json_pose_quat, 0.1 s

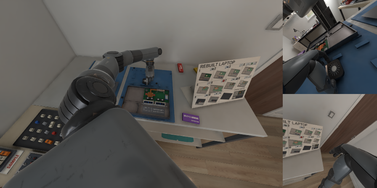R 581 -242 373, 0 0 -100, 100 0 0, 96, tips 17 -13 122, 29 106 123, 6 107 125, -18 107 121. L 513 425 12, 0 0 -100, 63 78 0, 33, tips 17 -13 113, 27 -81 114, 6 -44 65, -13 -41 58. Base. Head 48 55. Camera 98 53 605, 39 43 -82, 74 -68 0
{"right": {"position": [0.581, -0.242, 0.373], "rotation": [0.000, -0.707, -0.707, 0.000], "gripper": 0.096, "thumb": [0.017, -0.013, 0.122], "index": [0.029, 0.106, 0.123], "middle": [0.006, 0.107, 0.125], "ring": [-0.018, 0.107, 0.121]}, "left": {"position": [0.513, 0.425, 0.012], "rotation": [0.000, 0.332, 0.943, 0.000], "gripper": 0.033, "thumb": [0.017, -0.013, 0.113], "index": [0.027, -0.081, 0.114], "middle": [0.006, -0.044, 0.065], "ring": [-0.013, -0.041, 0.058]}, "base": [0.000, 0.000, 0.000], "head": [0.829, 0.954]}

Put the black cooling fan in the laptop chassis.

{"right": {"position": [0.582, -0.242, 0.373]}, "left": {"position": [0.515, 0.427, 0.011], "rotation": [0.001, 0.333, 0.943, 0.000], "gripper": 0.019, "thumb": [0.018, -0.025, 0.111], "index": [0.026, -0.068, 0.112], "middle": [0.006, -0.045, 0.063], "ring": [-0.013, -0.042, 0.057]}, "head": [0.828, 0.954]}
